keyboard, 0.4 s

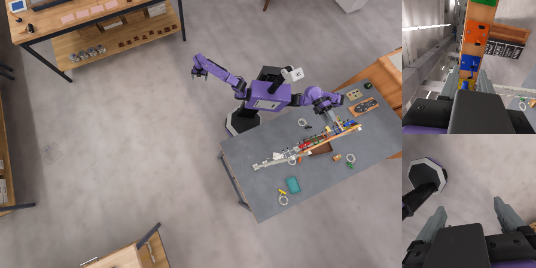R -18 1183 798, 0 100 0, -99 0 15, 94. L 791 972 351, 40 4 -92, -2 100 4, 36. Base. Camera 1635, -1 96 27, 100 1 0

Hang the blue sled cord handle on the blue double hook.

L> d27 w11
